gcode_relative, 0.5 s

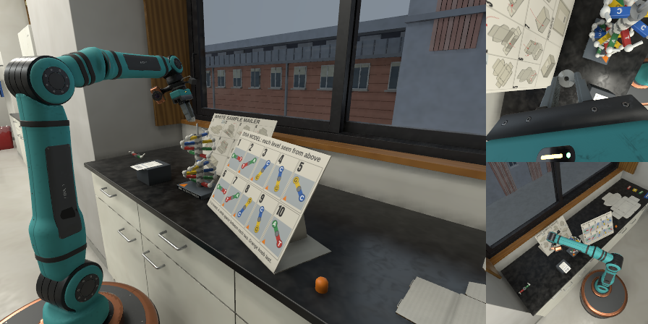R 613 230 1078, 22 -28 -93, -78 -62 0, 29. Base. Camera 55 -887 1231, 58 76 -28, 79 -61 -1

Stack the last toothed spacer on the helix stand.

G91 G1 X-44.1 Y-117.0 Z25.0 A0.2 B0.0 C-12.5 S22.8
